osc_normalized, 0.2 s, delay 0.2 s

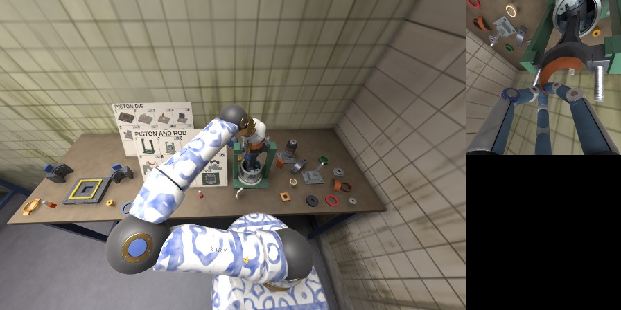R 459 -12 307, 44 -51 -74, 80 60 6, 0, tips 0 -6 145, 8 4 146, -5 3 145. Base. Camera 16 145 752, 63 -5 -77, -8 -100 0

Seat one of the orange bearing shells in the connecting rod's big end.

[0.000, -0.005, -0.028, -0.015, 0.001, 0.028, 0.61, 0.000, 0.000, 0.000, 0.000, 0.000, 0.000, 0.000, 0.000, 0.000, 0.000, 0.000, 0.000]
